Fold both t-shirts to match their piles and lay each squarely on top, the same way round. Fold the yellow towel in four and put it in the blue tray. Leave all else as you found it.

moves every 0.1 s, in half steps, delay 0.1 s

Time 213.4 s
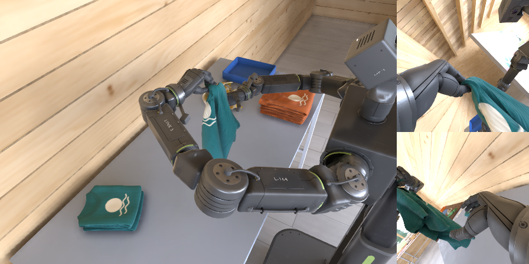C543 R520670464485503401401500515057t513505604i518574605m503574605r490575602l478573592e624676512 L504619429561557555458582461000t515469605i517455606m504457606r490462602l477460592e506620337

hold
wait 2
L503498501
hold
hold
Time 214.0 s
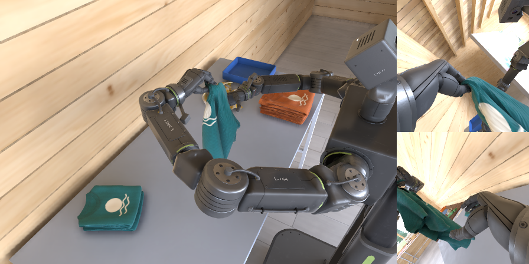C543 R520670464485503401401500515057t513505604i518574605m503574605r490575602l478573592e624676512 L504619429561557555458582461000t515469605i517455606m504457606r490462602l477460592e506620337

hold
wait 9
R497496488t500503500i500498500m500498500r500498500l499500500
R493494476500498500500t500506500i500496500m500495500r500495500l499497500
R490494467i500495500m500495500r500495500l499498500
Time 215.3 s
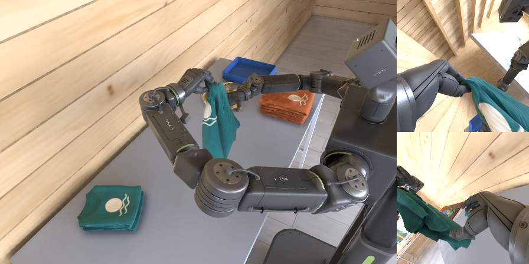C543 R520670464485503401401500515055t513506604i518573605m503573605r490574602l477572592e624676512 L504619429561557555458582461000t515469605i517455606m504457606r490462602l477460592e506620337

R487494461t500501500i500499500m500499500l500499499
R486492457500498500500t500509500i500496500m500498500l500502498
R487492454500496500500t500501500i500498500r500499500l500505498
R488494452t500506500i500496500m500497500l499503498
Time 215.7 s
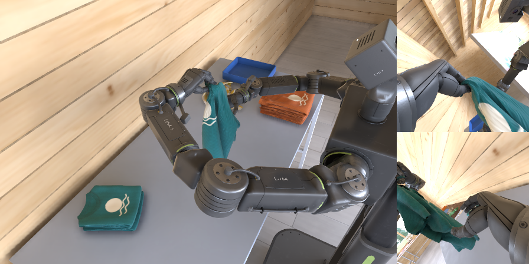C543 R517669458487503401401500513044t513513605i518569605m503570605r490570602l478568593e620676511 L504619429561557555458582461000t515469605i517455606m504457606r490462602l477460592e506620337

R487494450500496500500t500497500i499500500m500499500l499502498
R488496449i500501500
R488496449l500498499
R492498451l499502499
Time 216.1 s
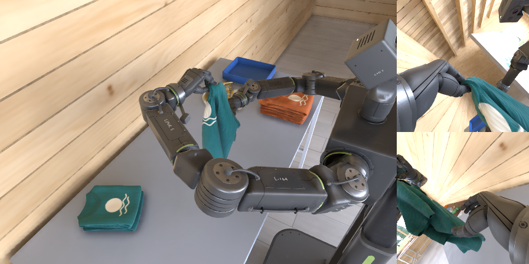C543 R515669450489503401401500511044t513512605i518568605m503568605r490569602l477569592e616677510 L504619429561557555458582461000t515469605i517455606m504457606r490462602l477460592e506620337

R494498455
R496498458l500502500
R496498463
R500500472
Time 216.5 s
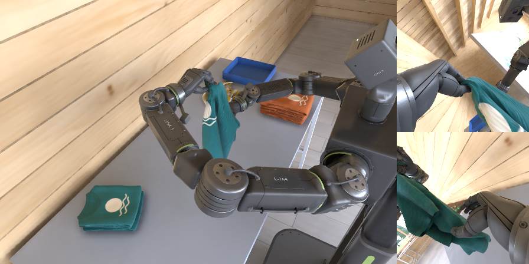C543 R514669443489503401401500511045t513511605i518569605m503568605r490569602l477571592e612676510 L504619429561557555458582461000t515469605i517455606m504457606r490462602l477460592e506620337

R501498486
hold
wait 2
Rt500505500i500495500m500495500r500495500l500496500
R501498497
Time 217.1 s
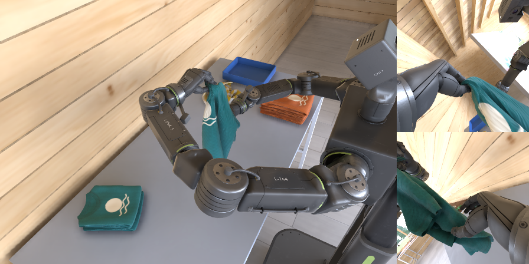C543 R513669440489503401401500511045t513511605i518569605m503568605r490569602l477571592e610676509 L504619429561557555458582461000t515469605i517455606m504457606r490462602l477460592e506620337

Rt500505500i500495500m500495500r500495500l500496500
R501500495t500504500i500495500m500495500r500495500l500496500
Rt500504500i500494500m500495500r500495500l500496500
Rt500504500i500494500m500495500r500495500l500496500
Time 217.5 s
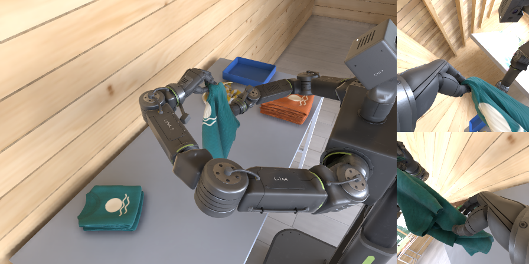C543 R513669440489503401401500511034t513516605i518563606m503562605r490563602l477566592e610676509 L504619429561557555458582461000t515469605i517455606m504457606r490462602l477460592e506620337

R502498496t499504500i500494500m500495500r500495500l500496500
Rt499504500i500494500m500495500r500495500l500496500
Rt500505500i500494500m500495500r500495500l500496500
Rt500505500i500494500m500495500r500495500l500495500
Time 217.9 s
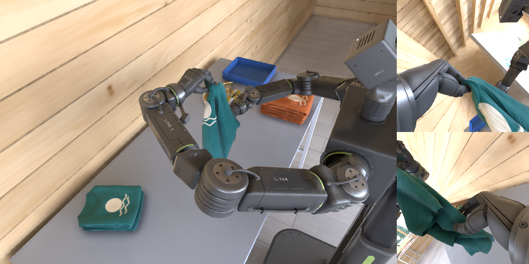C543 R513669439489503401401500511022t512521605i518555606m503556605r490556602l477561592e610676509 L504619429561557555458582461000t515469605i517455606m504457606r490462602l477460592e506620337

Rt500505500i500494500m500495500r500495500l500495500
Rt500505500i500494500m500495500r500495500l500495500
Rt500505500i500494500m500495500r500495500l500494500
Rt500505500i500493500m500495500r500495500l500494500
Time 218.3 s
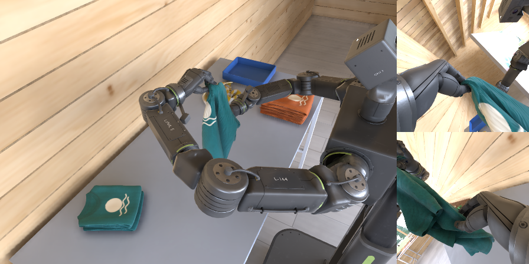C543 R513669439489503401401500511010t513526605i518548606m503549605r490550602l477555592e610676509 L504619429561557555458582461000t515469605i517455606m504457606r490462602l477460592e506620337

Rt500506500i500493499m500494500r500495500l500494500
Rt500506500i500494498m500494500r500495500l500494500
Rt500507499m500494499r500495500l500494500
Rt500509499m500494499r500494500l500494500
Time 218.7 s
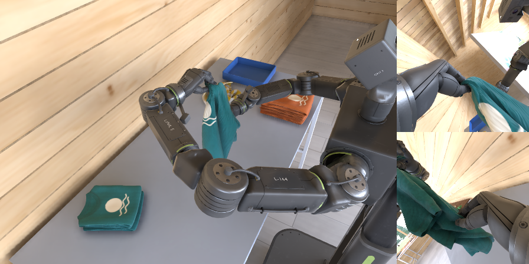C543 R513669439489503401401500511000t512530606i518542606m503543606r490544602l477547592e610676509 L504619429561557555458582461000t515469605i517455606m504457606r490462602l477460592e506620337

Rt501516494i498493497m500495497l500494500
Rt503528488i497486494m501492496
Rt505537479i497480490m502489493
Rt505536480
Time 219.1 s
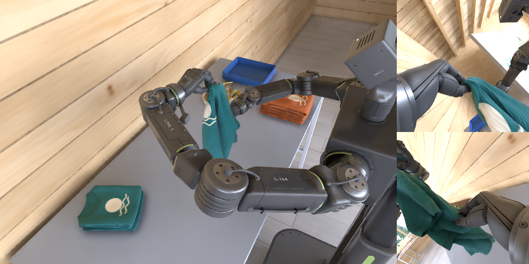C543 R513669439489503401401500511000t512532606i518543606m503542606r490539603l476540592e610676509 L504619429561557555458582461000t515469605i517455606m504457606r490462602l477460592e506620337

hold
hold
R504498511503502501500m503489494 L503500498501498502500
R507496524503506501500i497481490 L502500496501496502500
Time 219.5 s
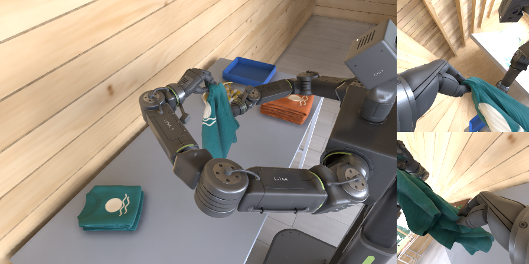C543 R513669439489503401401500511000t511533605i518541605m501542606r490538602l476539592e610676509 L504619429561557555458582461000t515469605i517455606m504457606r490462602l477460592e506620337

R509492534504510500500 L501500495500494500500
R510488541504510500500 L501500495500492500500
R509486543504512500500 L501500495500490500500e505496485
R510486545504512500500 L501502495500490500500e505496485
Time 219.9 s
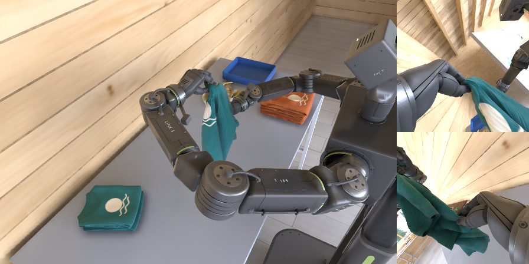C543 R514668444485505401401500515000t511534605i518541605m504542606r490538602l476539592e613673511 L504619429559557557459582460000t515469605i517455606m504457606r490462602l477460592e507620335

R512484544504514500500 L501502495500490500500
R515482545504514500500 L501502495500490500500
R515480542504514500500 L500500493500488500500
R517476541504514500500 L500500493500488500500
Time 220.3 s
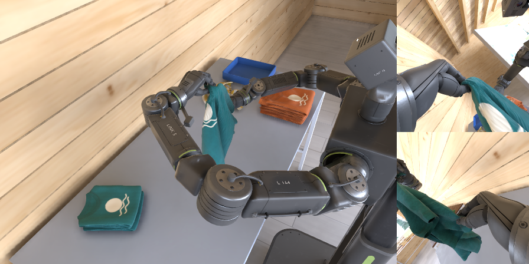C543 R515666451477508403403500523000t511534605i518541605m504542606r490538602l476539592e618669514 L503620428556557560461582458000t515469605i517455606m504457606r490462602l477460592e508619332

R518474538505512497500 L500500493500488500500
R519470540508512498500 L500502493500488500500
R520468537507512496500e531442517 L500502493500488500500
R520466537508512498500e530438515 L500502493500488500500
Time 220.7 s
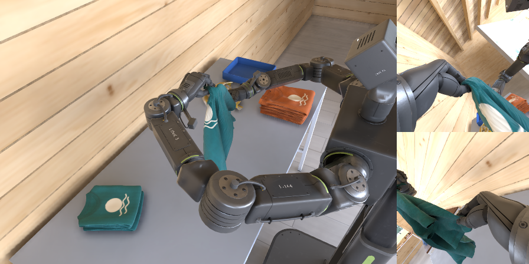C543 R517662458470511405405500530000t511534605i518541605m504542606r490538602l476539592e623663517 L503620428551557564465582455000t515469605i517455606m504457606r490462602l477460592e509620328

R519460535508512498500e530440512 L500500493501488502500
R519458535508512498500e528442509 L502500492501488502500
R519456535507512496500 L500500493500488500500
R519454533507512496500 L500502493500488500500
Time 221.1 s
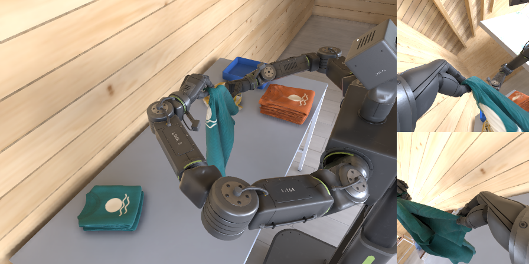C543 R520657464464516408407500536000t511534605i518541605m504542606r490538602l476539592e628653519 L502620427547557567467582453000t515469605i517455606m504457606r490462602l477460592e510620325

R520452530508512498500 L500502493500488500500
R519450528508512498500 L500500493500488500500
R519450524508510498500 L500500493500490500500
R518450519505510497500 L502500492500490500500
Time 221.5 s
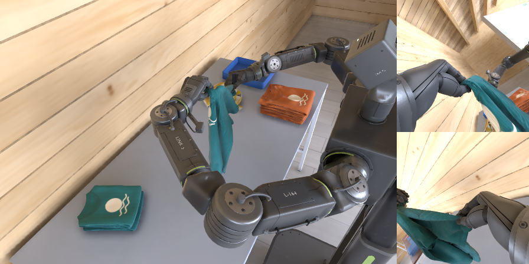C543 R522649470458520411410500543000t511534605i518541605m504542606r490538602l476539592e634644519 L502621426542557570471582451000t515469605i517455606m504457606r490462602l477460592e511621321

R518452519505510497500 L500502493500490500500
R518454515506510499500 L501502495500490500500
R517456513506508499500 L501500495500492500500
R516458511506508499500 L501500495500492500500
